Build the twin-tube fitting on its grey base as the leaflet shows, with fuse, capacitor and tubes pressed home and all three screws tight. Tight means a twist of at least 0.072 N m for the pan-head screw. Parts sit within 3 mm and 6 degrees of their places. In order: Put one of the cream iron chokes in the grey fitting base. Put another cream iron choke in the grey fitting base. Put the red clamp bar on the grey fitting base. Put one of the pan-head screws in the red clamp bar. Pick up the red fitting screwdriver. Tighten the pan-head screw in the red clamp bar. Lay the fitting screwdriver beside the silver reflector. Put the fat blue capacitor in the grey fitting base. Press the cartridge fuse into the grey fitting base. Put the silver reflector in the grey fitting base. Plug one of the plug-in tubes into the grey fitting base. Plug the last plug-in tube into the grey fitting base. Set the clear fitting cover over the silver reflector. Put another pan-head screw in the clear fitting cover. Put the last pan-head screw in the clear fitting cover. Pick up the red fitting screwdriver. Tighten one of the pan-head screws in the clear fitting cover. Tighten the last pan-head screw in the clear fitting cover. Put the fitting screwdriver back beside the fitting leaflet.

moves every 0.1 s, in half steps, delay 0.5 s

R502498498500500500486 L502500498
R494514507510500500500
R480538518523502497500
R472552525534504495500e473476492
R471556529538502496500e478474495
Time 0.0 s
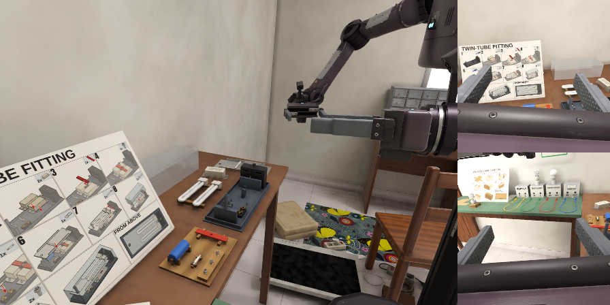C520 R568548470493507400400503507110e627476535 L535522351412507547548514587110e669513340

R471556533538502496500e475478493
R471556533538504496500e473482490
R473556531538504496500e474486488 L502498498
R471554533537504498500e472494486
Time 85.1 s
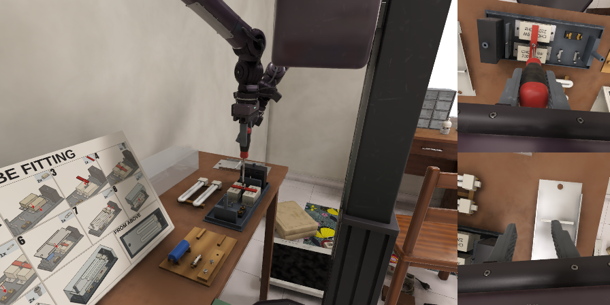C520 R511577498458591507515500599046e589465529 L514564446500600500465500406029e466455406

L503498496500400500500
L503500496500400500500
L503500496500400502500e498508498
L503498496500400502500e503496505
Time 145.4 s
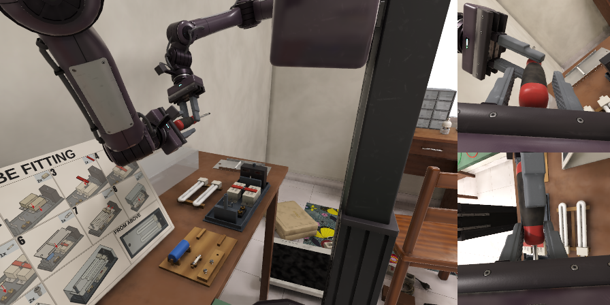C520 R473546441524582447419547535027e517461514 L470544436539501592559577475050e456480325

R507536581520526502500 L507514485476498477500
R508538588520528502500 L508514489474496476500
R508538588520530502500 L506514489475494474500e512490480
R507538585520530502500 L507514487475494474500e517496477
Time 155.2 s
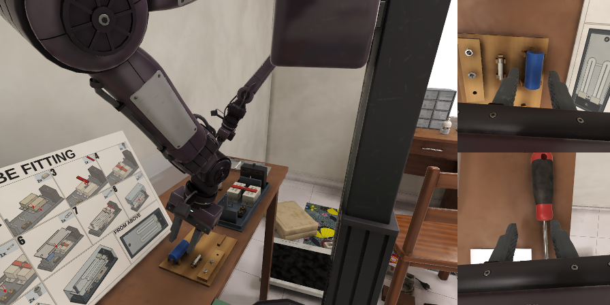C520 R486601534456589512526499597044e562480529 L474603374468595504413469538039e470489309

R553448423498494500500
R549454431498494498500
R539464443
R521480468
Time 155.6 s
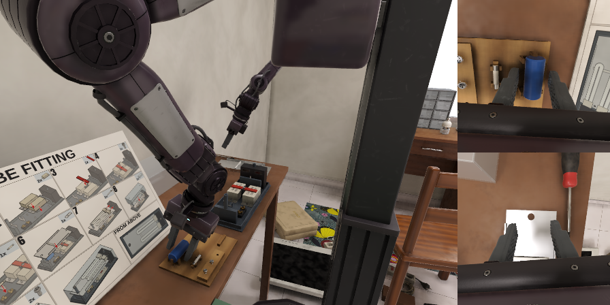C520 R498589517457590510521499598044e576472531 L472608374468595504413469538039e469491312

R506494489
hold
hold
R502498498500498500500 L503466507
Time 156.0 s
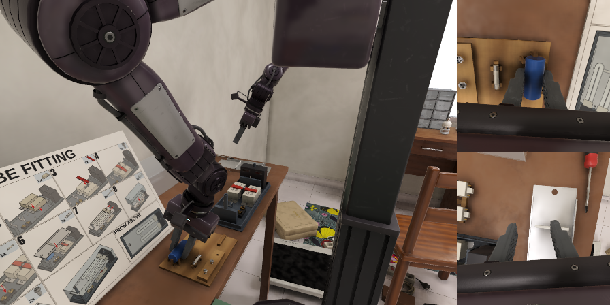C520 R510577499458590507516500599044e589465529 L472608374468595504413469538024e469491312

R502498498 L506436520
L513446554
L517470585
L521484605e495570573
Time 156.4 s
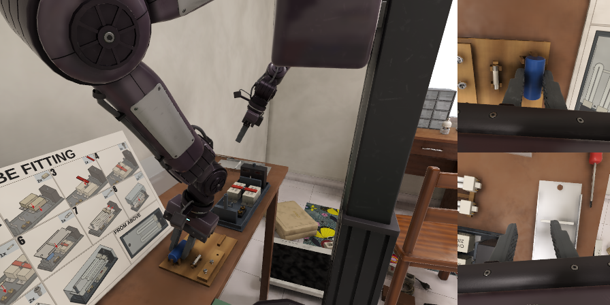C520 R511577498458590507516500599044e589465529 L472608374468595504413469538024e469491312

L523494607
L525498605
L532500601
L546498593
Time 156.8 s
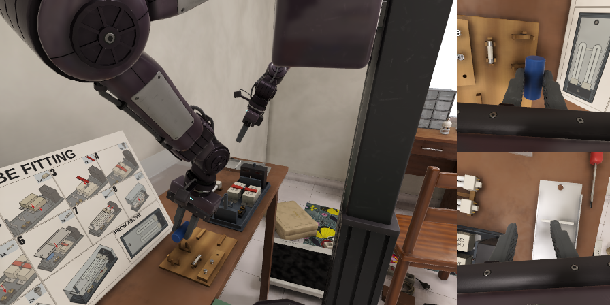C520 R511576498458590507515500599044e590465529 L474598386468595505413469538024e469494315

L560498584
L577500563
L581506542
L555524522
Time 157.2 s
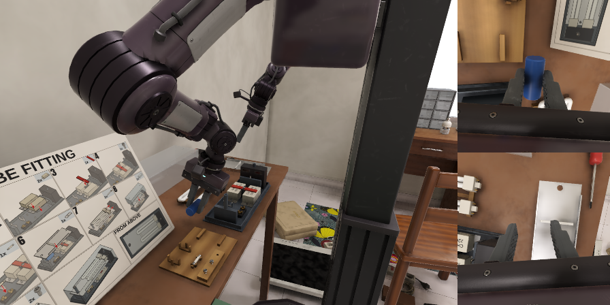C520 R510577498458590507515500599044e590465529 L480597410468595504413469538024e473511333

L523540507502500500500
L502530498
L499512496
hold
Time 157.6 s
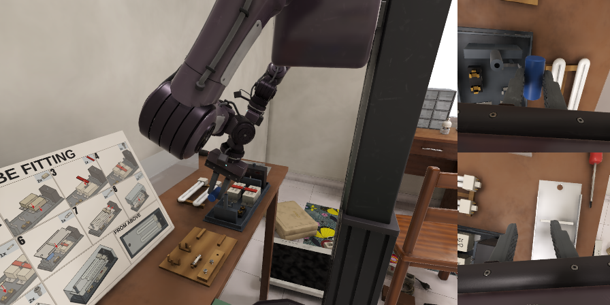C520 R511577498458590507515500599044e590465529 L495598424468595504413469538024e484523347

hold
hold
L500498498
L500502498502500498500
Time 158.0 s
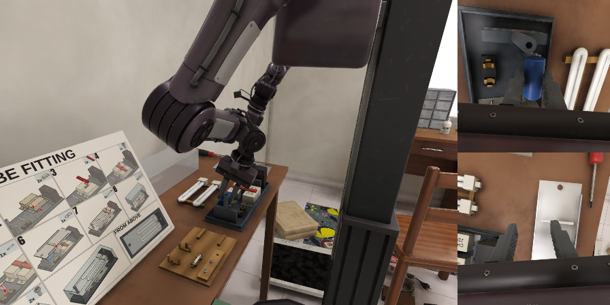C520 R510577498458590507515500599044e589465529 L498604426468595504413469538024e481521351

L500512498505502497500
L500516500504502499500e474484515
L500516498
L500516498
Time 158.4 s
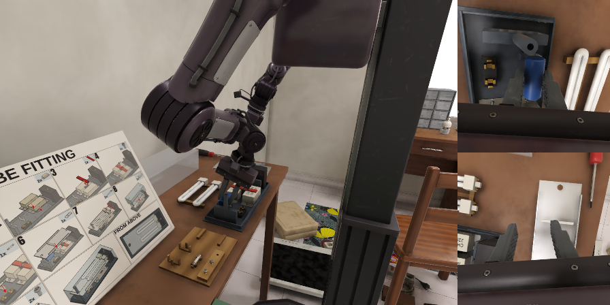C520 R511577498458590507515500599044e589465529 L498603426468595505413469538024e481521351

L502516498
L500510498
L500506498
hold
